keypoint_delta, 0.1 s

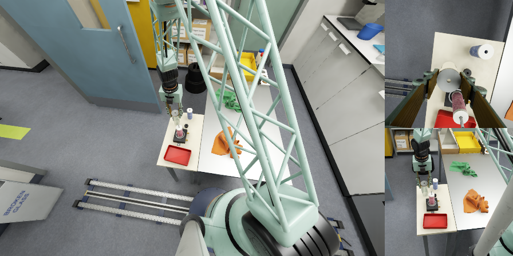R -122 734 565, 0 100 -1, 99 -1 -14, 55. Camera 870, 0 85 52, 100 0 0

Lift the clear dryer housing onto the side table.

R501503498508500501489501504
